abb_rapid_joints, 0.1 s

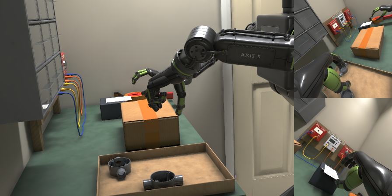R joints 43 71 -69 109 -49 -39 122, 574 -320 120, 82 7 -57, 57 5 82, 50, tips 15 15 124, 21 79 125, 4 79 125, -12 80 122, -27 82 109. L joints 88 75 -79 95 113 -59 -19, 497 327 197, 1 -22 -98, -80 59 -14, 48, tips 15 -15 124, 23 -78 125, 6 -78 125, -10 -40 66, -22 -39 60. Torso joints 369. Base. Camera 559 1201 450, -1 -97 -24, -100 3 -8
T_ROB_R: MoveAbsJ [43.2,70.8,-69.3,109.0,-49.4,-39.0,122.0], vmax, fine, tool0;
T_ROB_R: g_MoveTo 49.5;
T_ROB_R: Set_thumb [15.0,14.7,124.2];
T_ROB_R: Set_index [20.9,79.3,124.9];
T_ROB_R: Set_middle [4.1,79.2,125.4];
T_ROB_R: Set_ring [-12.4,80.0,121.5];
T_ROB_R: Set_little [-27.3,82.1,109.0];
T_ROB_L: MoveAbsJ [87.5,75.1,-78.8,94.7,113.3,-58.6,-19.0], vmax, fine, tool0;
T_ROB_L: g_MoveTo 48.0;
T_ROB_L: Set_thumb [15.1,-15.4,124.1];
T_ROB_L: Set_index [23.2,-78.3,125.0];
T_ROB_L: Set_middle [6.0,-78.4,125.1];
T_ROB_L: Set_ring [-9.7,-40.3,65.7];
T_ROB_L: Set_little [-21.5,-38.8,59.6];
Set_torso [368.6];
Set_base [0.0,0.0,0.0];

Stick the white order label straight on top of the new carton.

T_ROB_R: MoveAbsJ [42.5,68.8,-69.2,106.3,-51.5,-38.6,123.3], vmax, fine, tool0;
T_ROB_R: g_MoveTo 39.6;
T_ROB_R: Set_thumb [15.0,21.7,124.2];
T_ROB_R: Set_index [20.9,72.3,124.9];
T_ROB_R: Set_middle [4.1,72.2,125.4];
T_ROB_R: Set_ring [-12.4,73.0,121.5];
T_ROB_R: Set_little [-27.3,74.1,109.0];
T_ROB_L: MoveAbsJ [87.5,75.0,-78.8,94.6,113.3,-58.6,-19.1], vmax, fine, tool0;
T_ROB_L: g_MoveTo 48.8;
T_ROB_L: Set_thumb [15.1,-15.2,124.1];
T_ROB_L: Set_index [23.2,-78.4,125.0];
T_ROB_L: Set_middle [6.0,-78.9,125.8];
T_ROB_L: Set_ring [-9.7,-40.3,65.8];
T_ROB_L: Set_little [-21.3,-38.9,59.6];
Set_base [-0.1,0.2,0.0];
